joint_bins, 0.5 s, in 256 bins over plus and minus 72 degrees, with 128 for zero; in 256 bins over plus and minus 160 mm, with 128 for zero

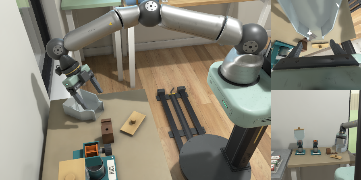R joints 27 77 61 52 145 -96 53, 641 8 89, -42 32 -85, -60 -80 0, 90. Torso joints 524. Camera 589 720 752, -12 -73 -67, -98 17 -1

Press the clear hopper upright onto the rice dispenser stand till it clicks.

129 129 128 133 128 132 130 189 128
